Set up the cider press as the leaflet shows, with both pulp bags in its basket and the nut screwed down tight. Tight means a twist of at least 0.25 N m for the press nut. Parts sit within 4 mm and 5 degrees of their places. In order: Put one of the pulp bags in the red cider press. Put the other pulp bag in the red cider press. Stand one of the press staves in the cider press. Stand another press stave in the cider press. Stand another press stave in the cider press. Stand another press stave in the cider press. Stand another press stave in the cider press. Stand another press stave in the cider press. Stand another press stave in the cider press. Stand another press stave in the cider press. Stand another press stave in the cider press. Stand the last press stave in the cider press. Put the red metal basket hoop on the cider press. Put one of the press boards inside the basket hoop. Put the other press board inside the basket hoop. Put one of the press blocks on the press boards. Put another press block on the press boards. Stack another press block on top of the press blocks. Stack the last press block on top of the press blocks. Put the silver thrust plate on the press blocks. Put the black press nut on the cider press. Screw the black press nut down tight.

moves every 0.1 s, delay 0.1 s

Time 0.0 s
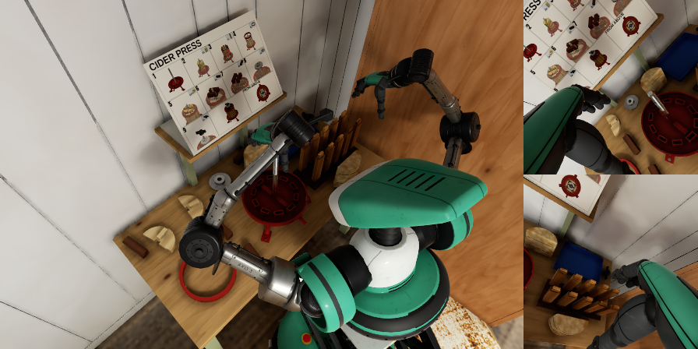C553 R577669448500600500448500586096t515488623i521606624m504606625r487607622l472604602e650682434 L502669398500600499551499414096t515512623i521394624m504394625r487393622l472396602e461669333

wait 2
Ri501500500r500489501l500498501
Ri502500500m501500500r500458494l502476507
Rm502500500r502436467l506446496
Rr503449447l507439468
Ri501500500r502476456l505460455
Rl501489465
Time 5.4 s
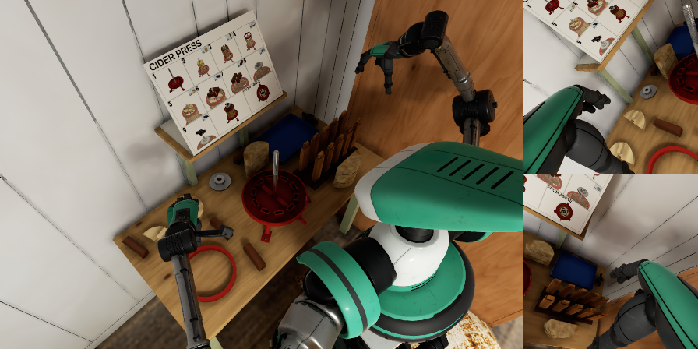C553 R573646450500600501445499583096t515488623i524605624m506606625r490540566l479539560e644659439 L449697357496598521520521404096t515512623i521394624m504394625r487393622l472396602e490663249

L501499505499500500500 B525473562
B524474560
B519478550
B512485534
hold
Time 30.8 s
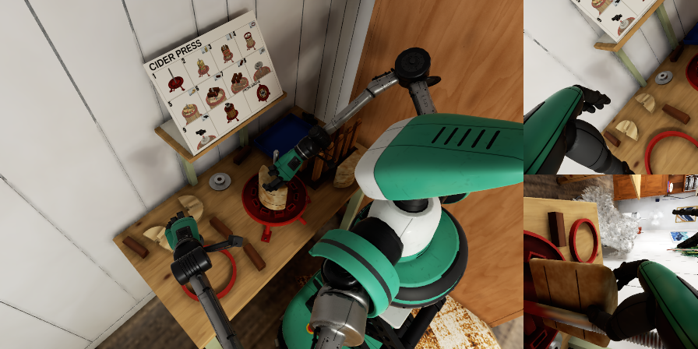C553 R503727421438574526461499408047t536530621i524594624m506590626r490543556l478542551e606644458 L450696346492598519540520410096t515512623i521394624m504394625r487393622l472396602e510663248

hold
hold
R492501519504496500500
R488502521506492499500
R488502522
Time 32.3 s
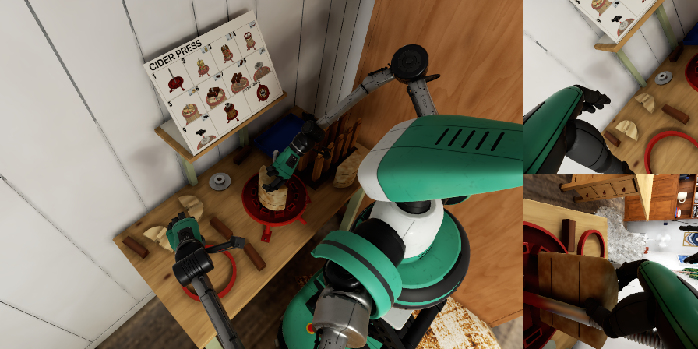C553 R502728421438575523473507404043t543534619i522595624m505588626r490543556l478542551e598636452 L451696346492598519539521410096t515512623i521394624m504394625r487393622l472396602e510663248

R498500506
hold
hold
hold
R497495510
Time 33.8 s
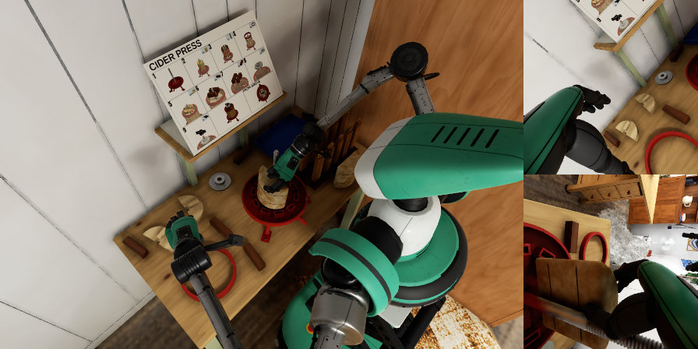C553 R502727420437574524479513403044t541530620i522592625m505586626r490543556l478542551e597633449 L450696347492598519539520410096t515512623i521394624m504394625r487393622l472396602e509663248

R498496507
Rt482529489
R498497507502500502500
R500498505503500503500
R501498502504500504500
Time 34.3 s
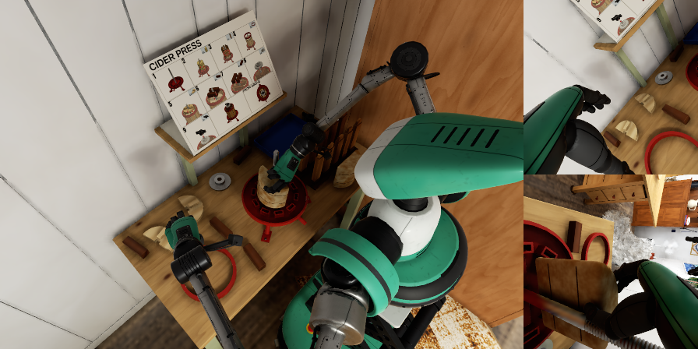C553 R502727420436573525479514403044t540530620i522592625m505586626r490543556l478542551e597633450 L450696347492598519539520410096t515512623i521394624m504394625r487393622l472396602e509663248

R501498502503500504500
R500497503502500502500
hold
hold
R501497502500502501500
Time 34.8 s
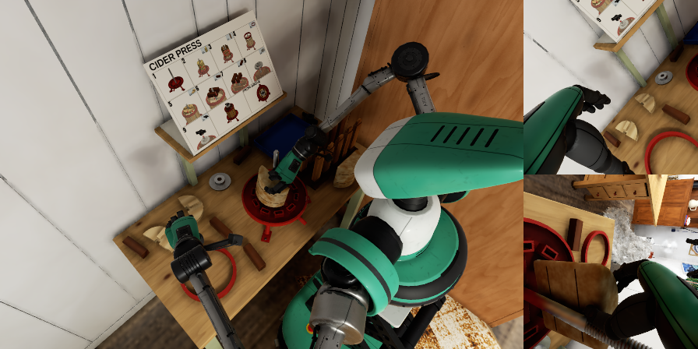C553 R503727419434571526478515404045t539528621i522591625m505586626r490543556l478542551e599634451 L450697347492598519539520410096t515512623i521394624m504394625r487393622l472396602e509663248

R502498500499504501500
hold
Rt488533487i499472497m500478494
R501497502501501500500
Rt490534486
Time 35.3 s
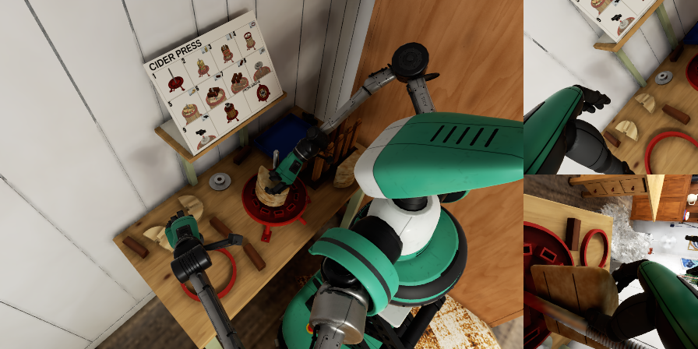C553 R503728419435571528474514404047t535526622i522589625m505585626r490543556l478542551e600636452 L450697347492598518539520410096t515512623i521394624m504394625r487393622l472396602e509663248

hold
R500498502500500500500t491534486
R499498502497503499500
R498499503494506497500
R498499503494505497500t493534486i499472497
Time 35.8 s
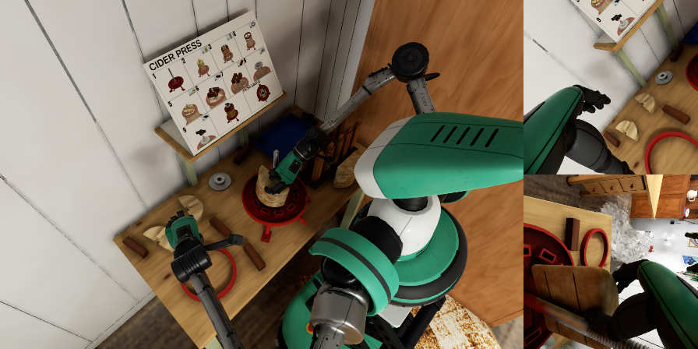C553 R503728419438573527471511405047t535526622i522589625m505585626r490543556l478542551e599635452 L450697347492598518539520410096t515512623i521394624m504394625r487393622l472396602e509663248

hold
hold
Rt492535485
R501498500t491535486m501481495
R500500500501499500500
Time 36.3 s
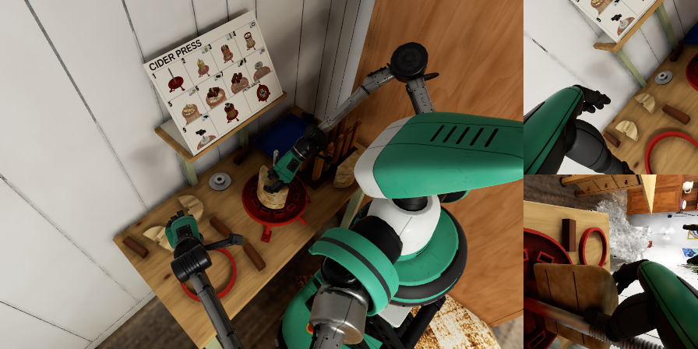C553 R503728419439575526469509405046t538525622i521588625m504583626r490543556l478542551e599635452 L450697347492598518539520410096t515512623i521394624m504394625r487393622l472396602e509663248

R499502501502498500500t491536485
R499504502503497500500
R499504502t491534487
R499504502501499500500
R500505502
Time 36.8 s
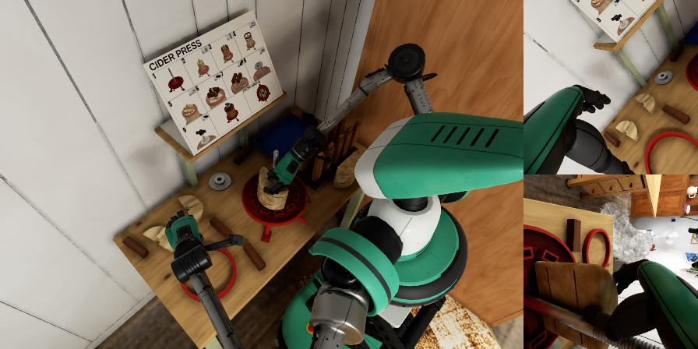C553 R502731419439575527472511405045t540526621i521588625m504582626r490543556l478542551e597636451 L450696347492598519539520410096t515512623i521394624m504394625r487393622l472396602e509663248

R500505502
R500505502
R500505502
R500504502
R500504502
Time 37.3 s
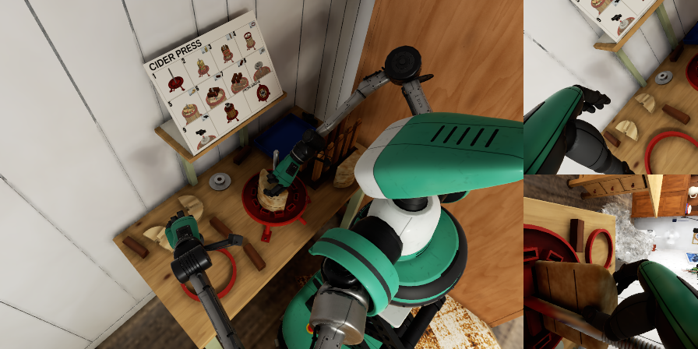C553 R502733419439575527472511405044t540526621i521588625m504582626r490543556l478542551e596639453 L450696347492598519539520410096t515512623i521394624m504394625r487393622l472396602e509663248

R500505502
hold
R500498501
hold
hold
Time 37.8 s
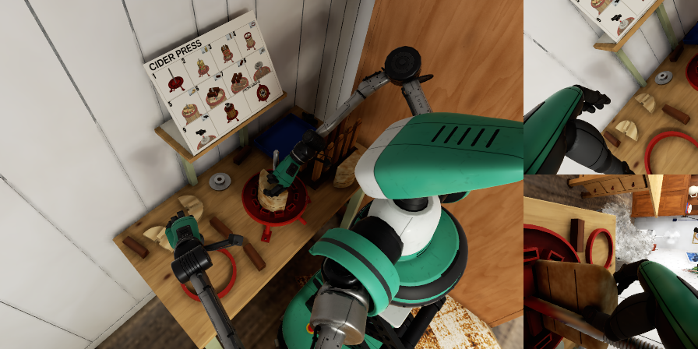C553 R502734419439575527472511405044t540526621i521588625m504582626r490543556l478542551e596638453 L450697347492598518539520410096t515512623i521394624m504394625r487393622l472396602e509663248

hold
hold
hold
R500501502t495518495i500487500m501491498
R500502501t499500500i500500501m500499500
R501503501t500499500i500501500m500501500
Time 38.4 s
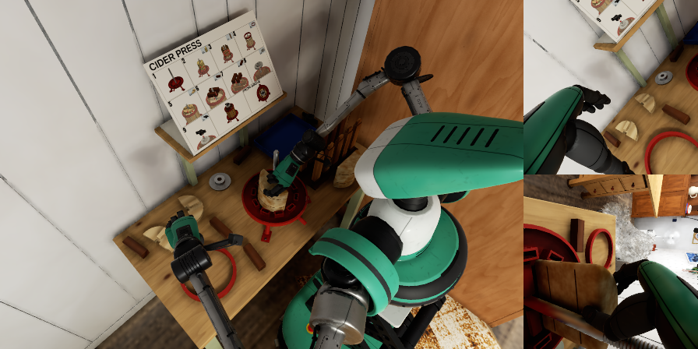C553 R502734419439575527472512405046t541526621i521589625m504583626r490543556l478542551e596639453 L450696347492598519539520410096t515512623i521394624m504394625r487393622l472396602e509663248

R502502500t500498500i500501500m500501500
R504502498t499497500i500501499m500501499
R507500495t499496501i500502500m500502500
R509497492t491485502i501508500m501507499r500498504l500499503
R509493491t488481503i502508501m502510499r500499504
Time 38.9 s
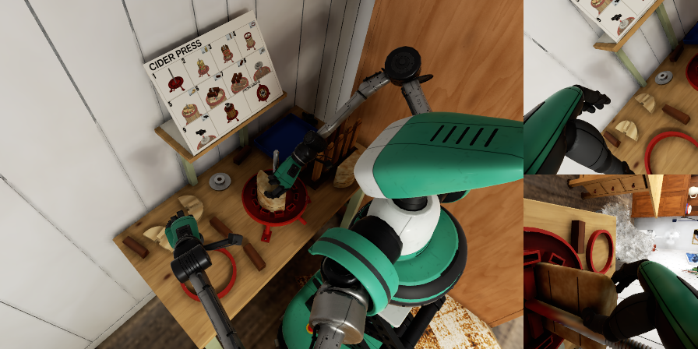C553 R504734418439574527472511405056t539520622i521593625m504588626r490542556l478541551e597639454 L450697347492598518539520410096t515512623i521394624m504394625r487393622l472396602e509663248

R508490492t482484502i502504500m502506499r500498507l501498506
R507488493t484492501i502499500m501500500l501499503
R505483495t488497500i501496500m501496500r500500504l500500503
R504479496t492499500i501496500m501496500r500500502l500500502
R503477497t494500500i500496500r500500502
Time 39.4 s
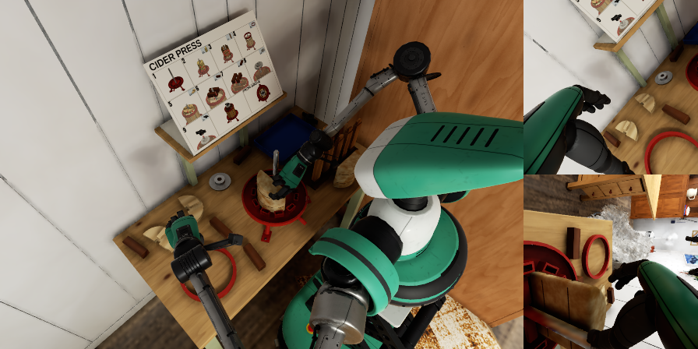C553 R507726415439574527472511405074t518504624i523595625m506591625r490541564l478540557e601632451 L450696347492598518539520410096t515512623i521394624m504394625r487393622l472396602e509663248

R502479497t495500500i500496500
R501487498t498500500i500496500m500499500r500500502l501500501
R500495500500500499500t501500500
hold
Rl500499501
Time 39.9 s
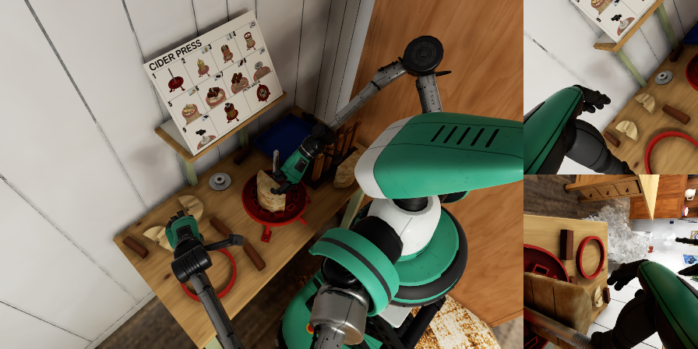C553 R508721414439575527472512405071t515504624i523590625m507589625r490541566l479539559e602626446 L450697347492598518539520410096t515512623i521394624m504394625r487393622l472396602e509663248

hold
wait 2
Li501500500r500508501l500501501
Li502500500m501500500r500538496l502520507
Li502500500m502500500r502563471l505552498
Lr502554450l507563471
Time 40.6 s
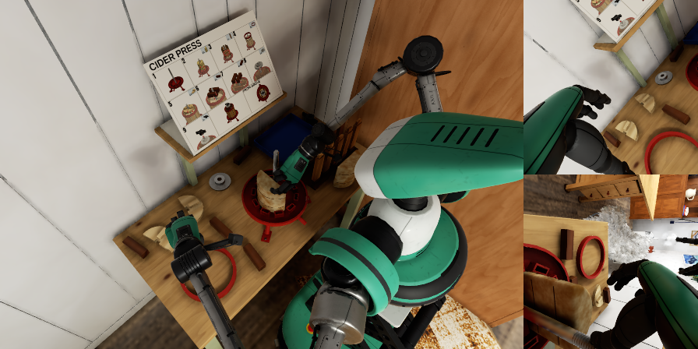C553 R508721414439575527473512405070t515504624i523590625m507589625r490541566l478539560e602626446 L450696347492598518539520410096t515512623i523395624m505394625r488447606l475434607e509663248

Lr502527451l505542452
Lr501505473
Ll500500482
Lr501500498
R501498501499502500500 Lt500495501i501509501m500506500r500500498l501499498
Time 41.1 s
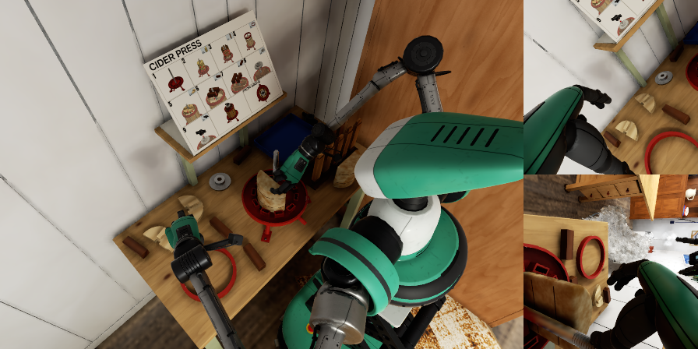C553 R508721414439575527472512405070t515504624i523590625m507589625r490541566l478539560e602626446 L450696347492598518540520410096t515512623i523395624m506394625r490460568l478462561e509663248

R502495504498507499500 Lt500489501i501513501m500511500
R503492506497512498500 L503500503500502500500t500492501i500507500m500512500
R503489507495516497500 L507501509499507500500t500494500i500504500m500505500
R502488507494518496500 L512503516498512501500t500498500
R500486507494519496500 L516504521498516501500t500490501i500506501m500503500r500500499l500500499
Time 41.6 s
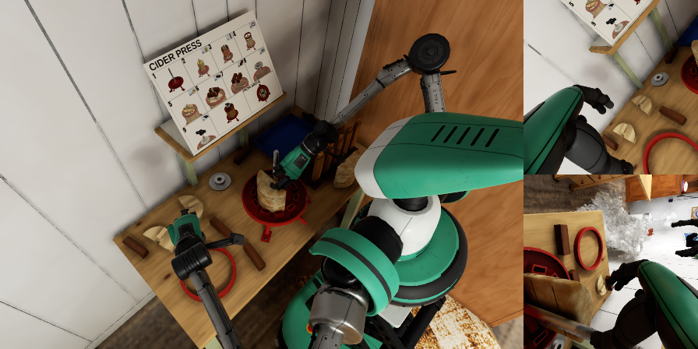C553 R509716417450580534450506413070t515504624i523590625m507589625r490541566l478539560e605622443 L453697352494598518529519406081t515501624i524407625m506405625r490460566l479461560e506664250

R498485505495519497500 L519504524498518502500t500497500i500501500m500502500r500499500l500501500
R497484504495520498500 L519504525498519502500t500493501i500503500m500504500r500500499l500500499
R496483503494520499500 L520504526498519502500t500502500i500498500m501500500r500500501l500500501
R495483502494519499500 L520505526498519501500
R495483502494519500500e501489486 L520505526498519501500m500499500
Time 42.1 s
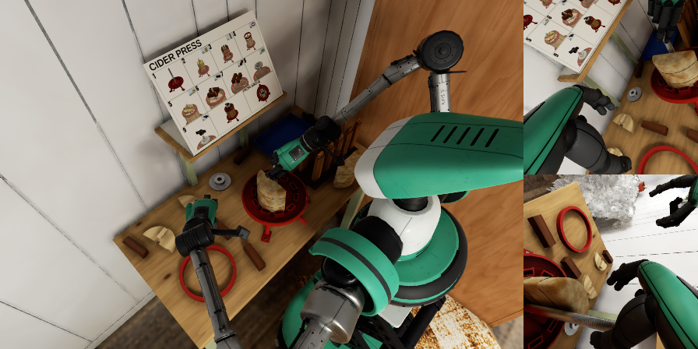C553 R508709419465585540426501433070t515504624i523590625m507589625r490541566l478539560e606615435 L462700363496599516499516401075t515497625i524408626m507408625r490460566l479461560e495668257

R495483502494519500500e503495493 L519505525499519502500
R496483504494519500500e506502505 L519504525499519502500r500500499
R498484505494519501500e507508513 L520505526499519502500
R500485507494519501500e508512519 L520504526499519502500
R501487508494519502500e508516521 L521505525499518503500
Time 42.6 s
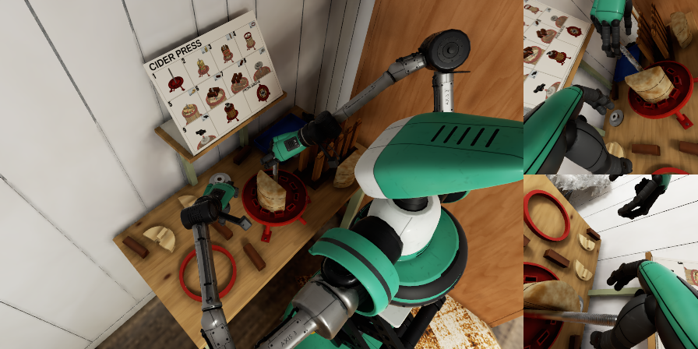C553 R507701422479589540407494464070t515504624i523590625m507589625r490541566l478539560e609616437 L473702377498599514463513408076t515498625i524407626m506407625r490460566l479461560e482673269

R503488510494520502500e508518521 L520504525499518503500
R505488511494520503500e508518520 L520504525500519503500
R506489513494519503500e508518520 L520504525500519502500
R507490514495519504500e507519519 L520505525500519502500
R509491515495519504500e507520518 L520505525500519503500
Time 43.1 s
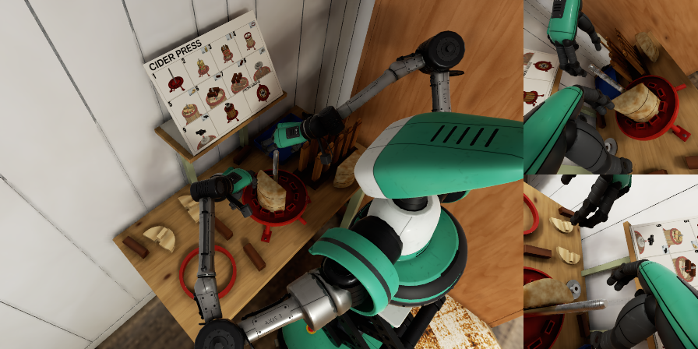C553 R510696427486592537401487495070t515504624i523590625m507589625r490541566l478539560e613626448 L482705389499599514437510423076t515498625i524407626m506407625r490460566l479461560e473679286

R510491516495519504500e509514512 L519505524500518503500
R511492517495519505500e510505505 L517503520500515502500
R512493517496519505500 L514503515500512501500
R513492517496519505500 L509501510500508501500
R513493518496519506500
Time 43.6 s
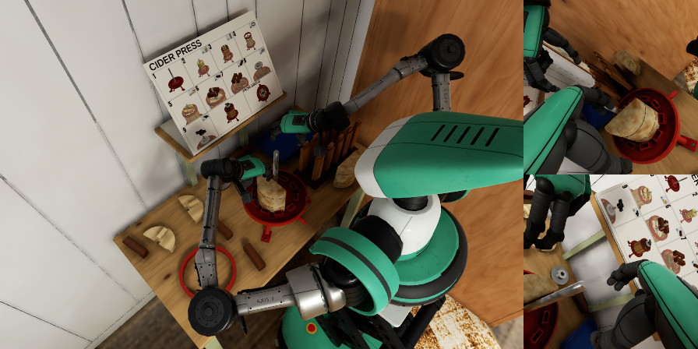C553 R516692436490594532407479530070t515504624i523590625m507589625r490541566l478539560e618629451 L490707398499599514419508441076t515498625i524407626m506407625r490460566l479461560e469682300

R514495520497519506500e511510507
R516496521497519506500e511513508
R517496522498519507500
R519496523498519507500
R520498524499518507500
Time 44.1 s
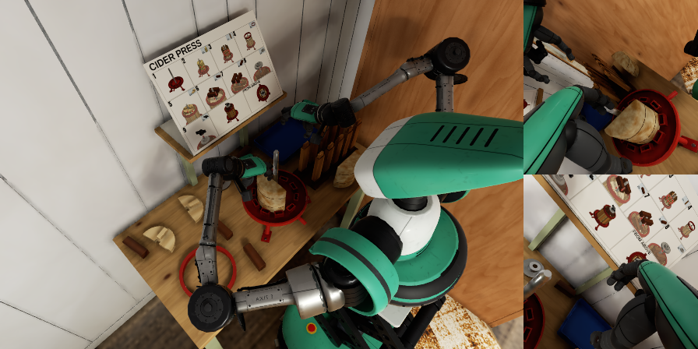C553 R524689447488594531425471560070t515504624i523590625m507589625r490541566l478539560e625634454 L490707399499599514419508442076t515498625i524407626m506407625r490460566l479461560e468683301

R521500524499518506500e513513506
R520501523500516506500e511516507
R517502519500513505500
R511501513500509503500
hold
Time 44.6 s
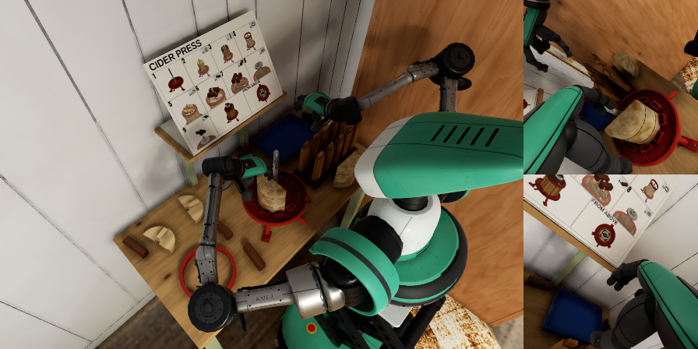C553 R533690457487594533445466576070t515504624i523590625m507589625r490541566l478539560e631640456 L490707399499599514419508442076t515498625i524407626m506407625r490460566l479461560e469682301

hold
hold
hold
hold
R501500501
hold
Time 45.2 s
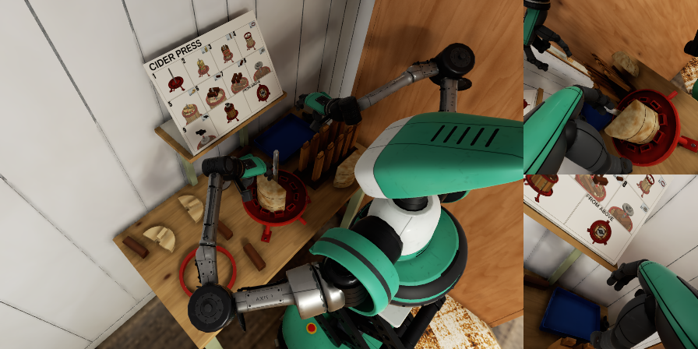C553 R533690457487594533446466577070t515504624i523590625m507589625r490541566l478539560e631640456 L490707399499599514419508442076t515498625i524407626m506407625r490460566l479461560e469682301

hold
hold
B499500497
B496499489
B492497476
B488495463
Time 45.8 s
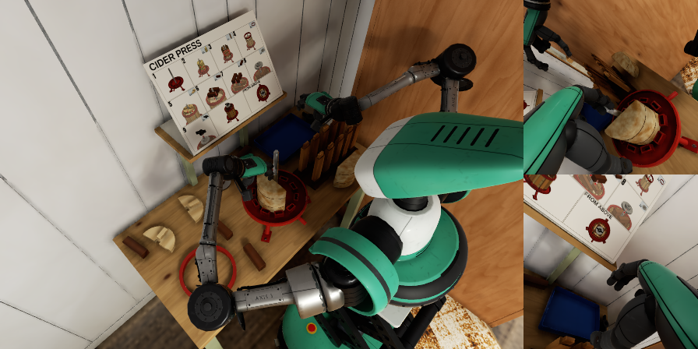C553 R536690458488594533447466578070t515504624i523590625m507589625r490541566l478539560e636640454 L491707400499599514418508443076t515498625i524407626m506407625r490460566l479461560e469682304

B484494451
B481494441
B478493432
B475493425
B474492420
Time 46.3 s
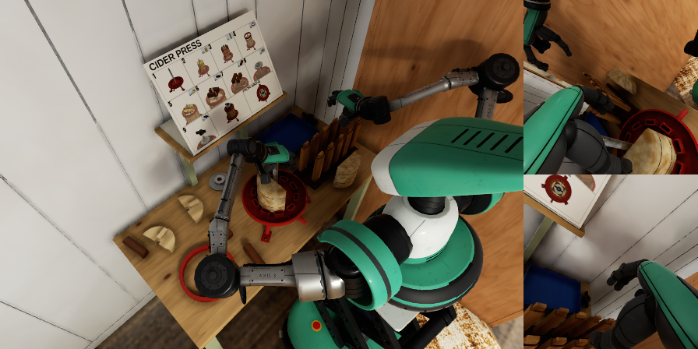C553 R568690461495594535464466587070t515504624i523590625m507589625r490541566l478539560e667640436 L513707413502599514408508461076t515498625i524407626m506407625r490460566l479461560e472682325

B473492418
B473492418
B474492421
B476493426
B478493433
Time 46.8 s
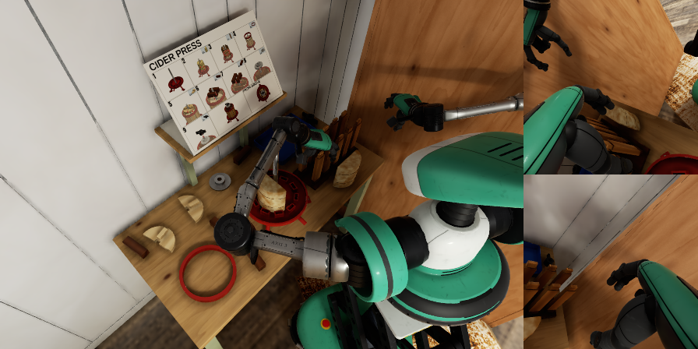C553 R613690455505594535490466593070t515504624i523590625m507589625r490541566l478539560e701640403 L547706424506599513401507488076t515498625i524407626m506407625r490460566l479461560e482682350

B481494442
B485495452
B488496464
B493497478
B497499491
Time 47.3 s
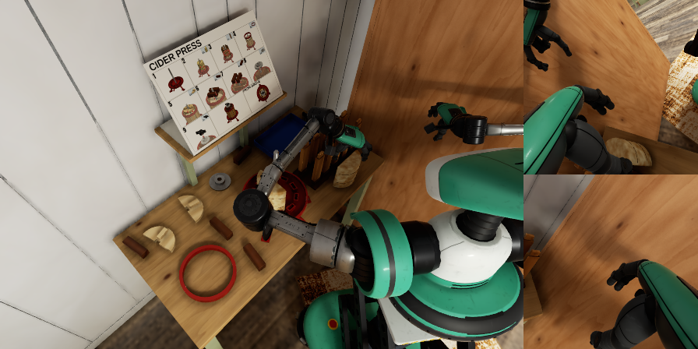C553 R639690444511594534506465594070t515504624i523590625m507589625r490541566l478539560e715640381 L569707425508599512400507505076t515498625i524407626m506407625r490460566l479461560e491682363

hold
hold
hold
hold
L501501500500501500500
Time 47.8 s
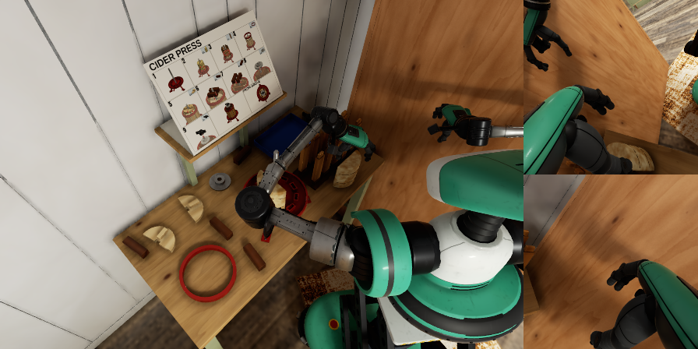C553 R640690444511594534507466594070t515504624i523590625m507589625r490541566l478539560e715640381 L569707425508599512400508506076t515498625i524407626m506407625r490460566l479461560e491682363

L502508506501505500500
L504517513501509501500
L507525520501514502500
L509530525502517502500
L510533526503519501500
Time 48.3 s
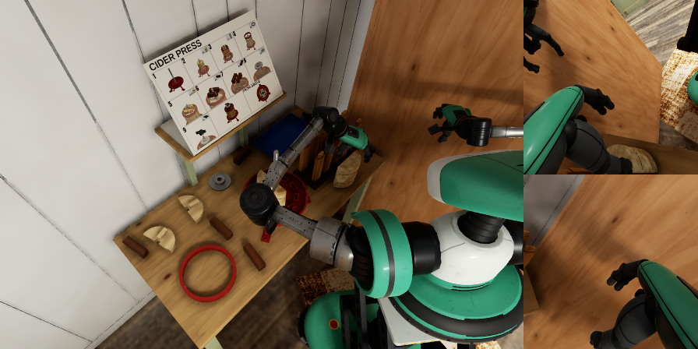C553 R640690444511594534507466594070t515504624i523590625m507589625r490541566l478539560e715640381 L572716433509599512403506524076t515498625i524407626m506407625r490460566l479461560e497687372

L509534526503519501500
L509533526503520501500
L509534527503520501500
L510534527503519501500e535505527
L510533527503519501500e538502525
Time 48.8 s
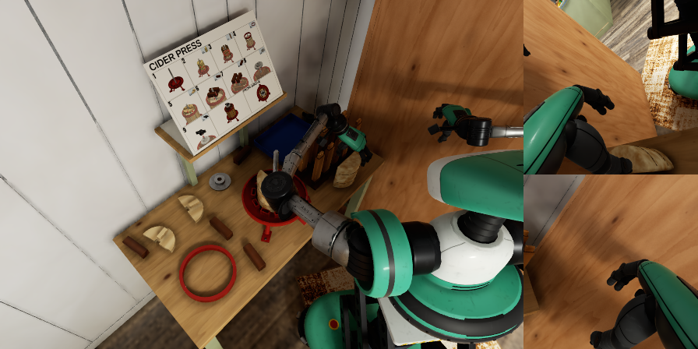C553 R640690444511594534507466594070t515504624i523590625m507589625r490541566l478539560e715640381 L576732445512598512415504553076t515498625i524407626m506407625r490460566l479461560e513692386

L509532525504519501500
L508530523504518501500
L507525518503514500500
L505518514502510500500
L502510508501506500500
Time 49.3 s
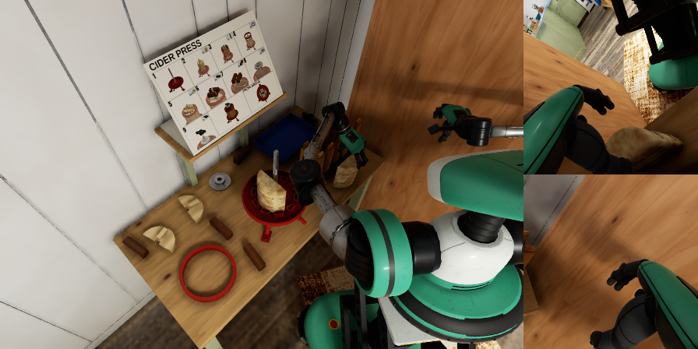C553 R640690444511594534507466594070t515504624i523590625m507589625r490541566l478539560e715640381 L580747456516598512435501576076t515498625i524407626m506407625r490460566l479461560e533693395

L501503503501502501500
hold
hold
L499511500
L499522501500501500500
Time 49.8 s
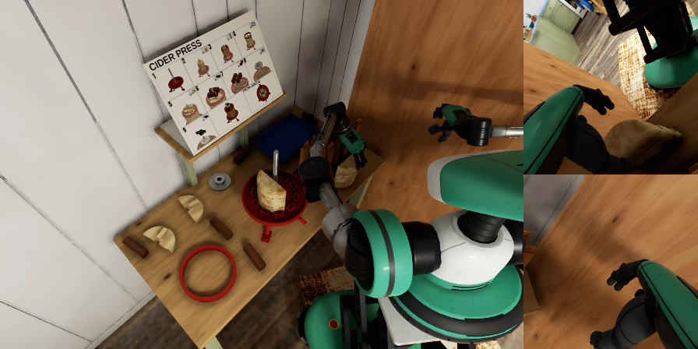C553 R640690444511594534507466594070t515504624i523590625m507589625r490541566l478539560e715640381 L581749458516598513437500578076t515498625i524407626m506407625r490460566l479461560e536693396

L500528500
L501523500
L500515500
hold
hold
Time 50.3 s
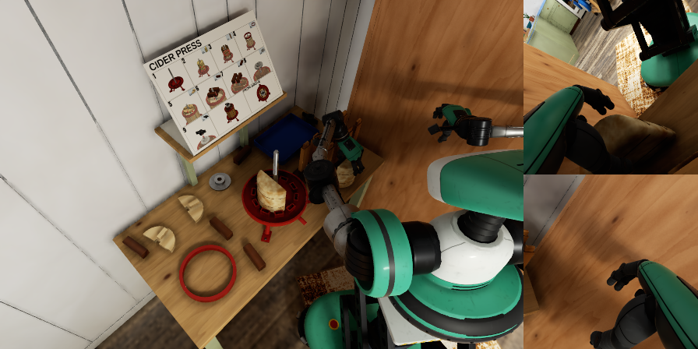C553 R640690444511594534507466594070t515504624i523590625m507589625r490541566l478539560e715640381 L580760458516598513438500578076t515498625i524407626m506407625r490460566l479461560e540697396

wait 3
L501499500
hold
hold
L500499500
hold
Li500501500m500503500
Lt500498500i500503500m500505500
hold
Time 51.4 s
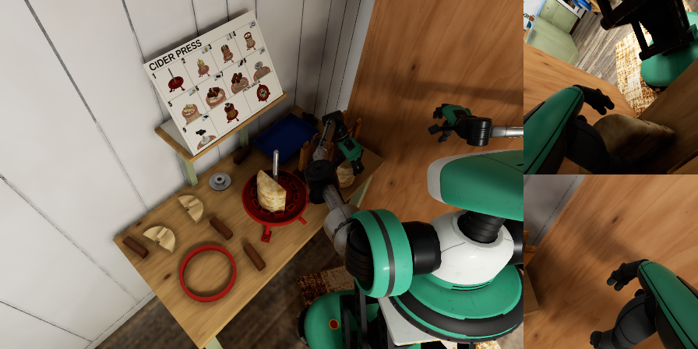C553 R640690444511594534507466594070t515504624i523590625m507589625r490541566l478539560e715640381 L581759458516598513438500578075t515498625i524408626m506409625r490460566l479461560e540697396

Lt500497500i500503500m500505500
Li500503500m500505500
Lt500498500i500503500m500505500
Lt500497500i500503500m500505500
Li500503500m500505500
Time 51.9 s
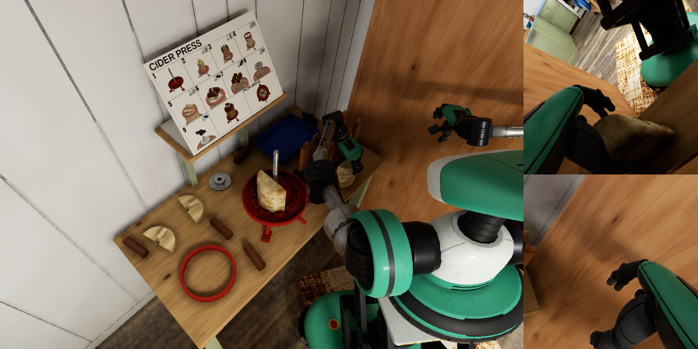C553 R640690444511594534507466594070t515504624i523590625m507589625r490541566l478539560e715640381 L581759458516598513438500578066t515495625i524413626m506416625r490460566l479461560e540697396

Li500503500m501500500
Lt500497500i500504500m500499500
Lm500499500
Li500504500
Lt500497500i500504500
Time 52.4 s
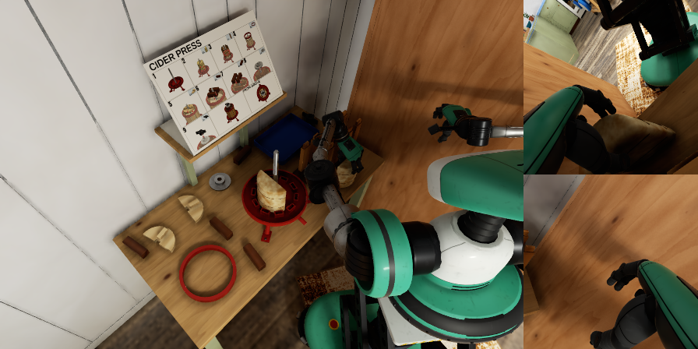C553 R640690444511594534507466594070t515504624i523590625m507589625r490541566l478539560e715640381 L581759458516598513438500578059t515491625i524418626m506417626r490460566l479461560e540697396

Li500504500
Lt500497500i500505500
Lt500497500i500505500
Lt500496500i500501500
hold
Lt500496500
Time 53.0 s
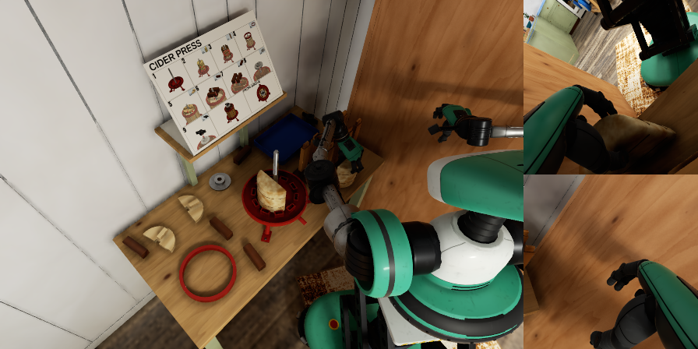C553 R640690444511594534507466594070t515504624i523590625m507589625r490541566l478539560e715640381 L581759458516598513438500578051t515485625i524421626m506417626r490460566l479461560e540697396

Lt500496500
Lt500499500i500502500m500501500l500500499
Lt501484497i499510498m500509498r500500499l500500498
Lt502468491i498518496m500517496r500500497l501500497
Lt504457485i498524494m499522494
Lr500500497l501499497
L500498500t504457484i498524494m499523494r500500497
L500491500i497524494l501500498
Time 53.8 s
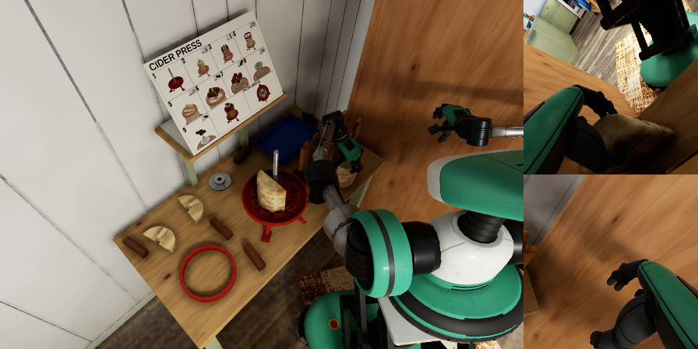C553 R640690444511594534507466594070t515504624i523590625m507589625r490541566l478539560e715640381 L580759458516598513438500578046t515482625i524424625m506419625r490460562l479460556e540697396

L500483499r500500497l500500498
L498475496501499500500
L494469491501496499500r500499497l500500498e469493493
L487465482502491498500e450496483
L480464473502487498500r500499498l500499498e439497473
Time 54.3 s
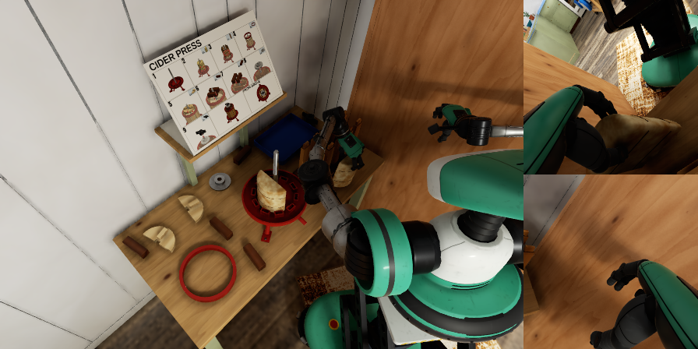C553 R640690444511594533507466594070t515504624i523590625m507589625r490541566l478539560e715640381 L579750456516598514435500576046t516482625i524424625m506419626r490460558l479460553e528694393

L473468465502483498500e435500463
L471471462502481497500e439498456
L471475462502481497500r499499499l500499499e445495452
L472479464503481497500e453492450
L472481468503480498500e459489449
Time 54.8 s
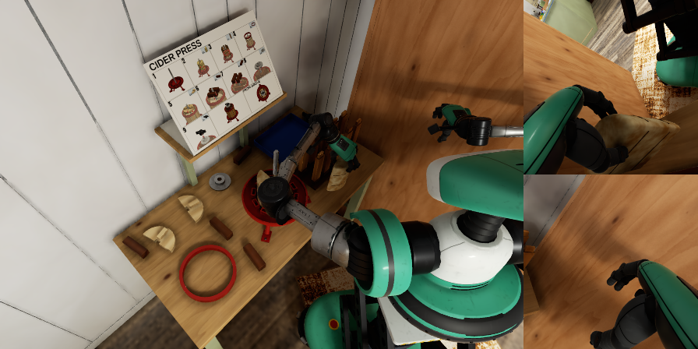C553 R640690444511594533507466594070t515504624i523590625m507589625r490541566l478539560e715640381 L565736437512597523414499551046t517482625i524424625m506420626r490458556l478458551e498693371

L471482471503480498500t501457484r500498499e465485449
L472484474502480498500e471483450
L472485477502481499500
L473486481503481499500
L473487485503481500500
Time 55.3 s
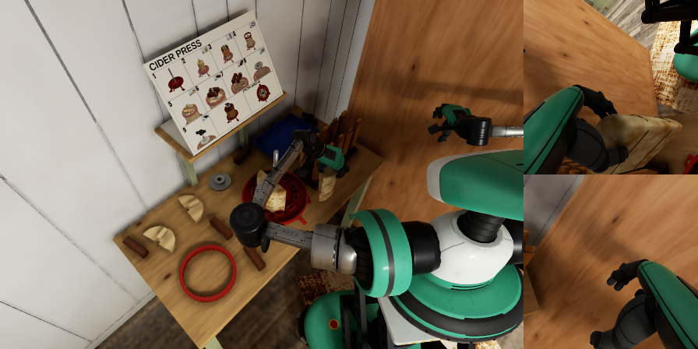C553 R640690444511594534507466594070t515504624i523590625m507589625r490541566l478539560e715640381 L551729426505595530402499521046t517482625i524424625m506420626r490457556l478458551e485684346

L474489489503480500500
L475491492503480500500
L475493496503481500500
L475494499504481500500
L476496502504481500500
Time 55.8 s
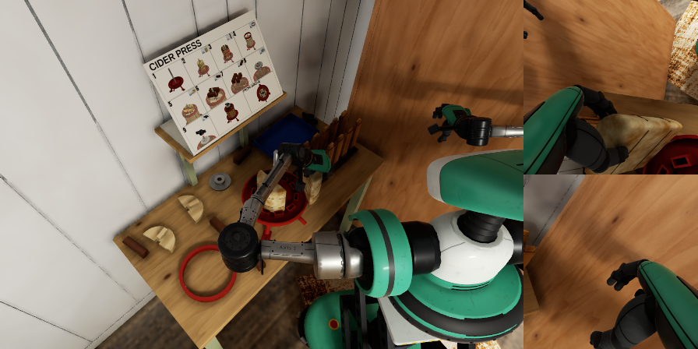C553 R640690444511594534507466594070t515504624i523590625m507589625r490541566l478539560e715640381 L538726422494594534401499487046t517482625i524424625m506420626r490457556l478458551e481675329

L477497504503481501500
L477498508503480501500
L477500511504480501500t500457484m500522492
L479501513504481501500
L481502514503483501500
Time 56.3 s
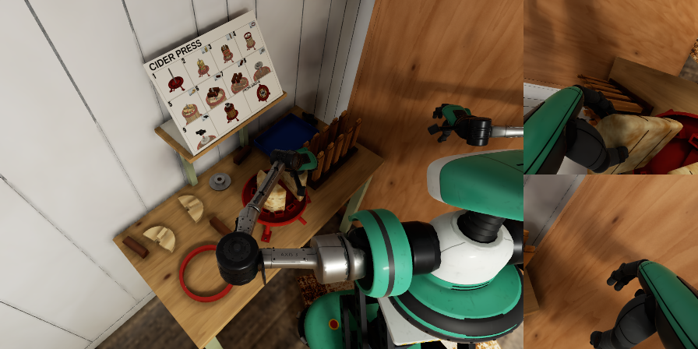C553 R640690444511594534507466594070t515504624i523590625m507589625r490541566l478539560e715640381 L525726426481592534411499454046t516482625i524424625m506419626r490457556l478458551e482672323

L485501513503486501500
L489500511503489502500
L494498506
L499497502501498501500
hold
